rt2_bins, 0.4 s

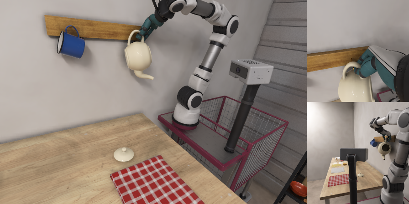R 566 -239 468, 46 -33 -83, -49 -87 7, 0, tips 15 42 122, 21 51 125, 4 48 122, -13 57 120. Camera 991 500 514, -55 -73 -41, -82 56 11

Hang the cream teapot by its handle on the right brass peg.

0 128 128 128 128 128 128 231 125 107 133 129 149 133 126 141 131 128 138 129
